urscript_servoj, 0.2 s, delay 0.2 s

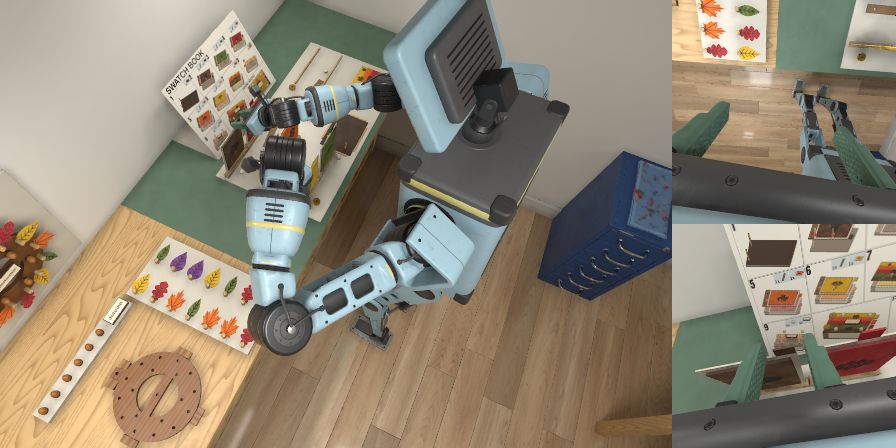R joints 74 -2 -73 55 15 -54 -119, 684 52 996, 81 13 -57, 16 -99 0, 41. L joints 124 71 -81 128 118 -110 62, 283 320 1229, 0 0 -100, 0 -100 0, 110. Torso joints 514. Base. Camera -29 696 2120, 21 -41 -89, -83 -55 6
servoj([1.2998, -0.0418, -1.2812, 0.9645, 0.2570, -0.9441, -2.0825]) # right
rq_move(161) # right
servoj([2.1564, 1.2456, -1.4108, 2.2279, 2.0630, -1.9244, 1.0843]) # left
rq_move(0) # left
set_torso([0.514])
set_base([0.000, 0.000, 0.0000])

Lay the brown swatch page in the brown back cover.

servoj([1.2999, -0.0463, -1.2810, 0.9601, 0.2515, -0.9504, -2.0745]) # right
rq_move(254) # right
